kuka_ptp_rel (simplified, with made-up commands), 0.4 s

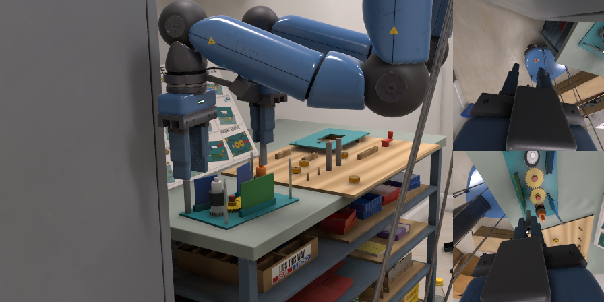R joints -28 4 102 0 -107 -46, 414 -37 151, 0 0 -100, 96 -28 0, 12. L joints 14 -7 119 0 -112 -14, 370 289 173, 0 0 -100, 0 -100 0, 39. Torso joints 833. Base. Camera -204 1116 451, 51 -83 -24, -86 -51 -4

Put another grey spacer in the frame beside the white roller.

R: PTP_REL {A1 -10.38, A2 9.39, A3 -9.99, A4 -0.37, A5 0.59, A6 7.89}
R: GRIP(9.4)
L: PTP_REL {A1 0.02, A2 -0.04, A3 0.05, A4 0.01, A5 0.00, A6 -0.02}
